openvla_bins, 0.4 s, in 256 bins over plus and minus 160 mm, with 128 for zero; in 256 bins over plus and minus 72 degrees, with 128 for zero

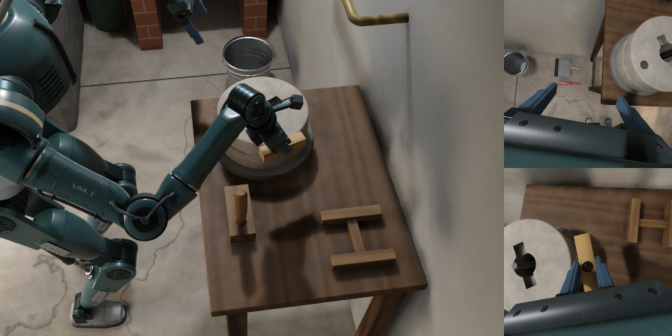R 72 -56 1250, 40 36 84, 45 73 -52, 25. L -139 -384 1439, 41 53 74, -2 82 -58, 110. Base. Camera 1148, 1 -58 -81

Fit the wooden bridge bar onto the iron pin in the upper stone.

109 63 159 128 122 119 1 128 128 128 128 128 128 254 128 128 128
